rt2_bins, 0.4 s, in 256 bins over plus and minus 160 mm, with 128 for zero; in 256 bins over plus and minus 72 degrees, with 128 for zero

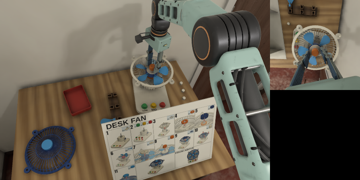R 683 5 177, -1 0 -100, 94 35 -1, 44. Base. Camera 124 242 807, 56 -16 -81, -21 -98 4

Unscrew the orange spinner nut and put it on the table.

0 128 128 129 127 128 44 174 128 128 128
